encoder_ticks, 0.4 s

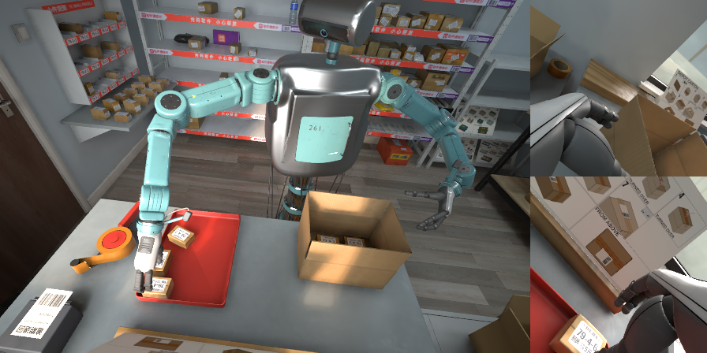R joints 77 73 -103 72 71 -29 25, 495 -580 125, -2 -10 -99, 98 -20 0, 65, tips 15 7 125, 21 87 126, 4 87 125. L joints 7 66 -22 103 129 -39 17, 412 238 228, -14 -96 -26, -96 6 27, 96, tips 15 12 123, 21 -106 124, 4 -106 126. Torso joints 459. Base. Camera 864 -359 797, -74 15 -66, 14 99 6
2927,2873,880,2864,2859,1719,2334,65,15,7,125,21,87,126,4,87,125,2131,2797,1798,3224,3515,1604,2240,96,15,12,123,21,-106,124,4,-106,126,459,0,0,2048

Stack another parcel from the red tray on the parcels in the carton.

2849,2815,873,2782,2861,1801,2350,65,15,7,125,21,87,126,3,87,125,2130,2797,1799,3225,3516,1604,2240,96,15,12,123,21,-105,124,4,-106,126,459,0,0,2048
